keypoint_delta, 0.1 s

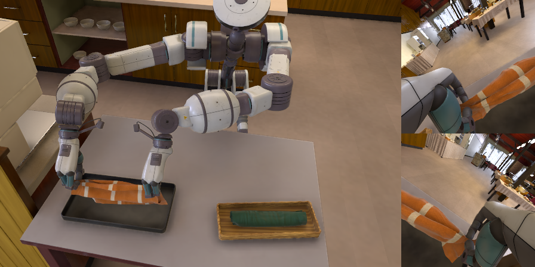R -421 875 691, 0 100 -6, -12 -6 -99, 0, tips 25 45 133, 28 66 135, 9 56 79. L -145 875 658, -1 100 -5, 12 5 99, 0, tips 24 -42 133, 28 -65 135, 9 -56 78. Base. Camera 997, 1 67 74, 100 -2 0

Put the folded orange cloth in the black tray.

R492517479500500501499500501t500507497i501494497m500500500 L493516473500500500500500500t500493497i501505498m500500500 B500500500
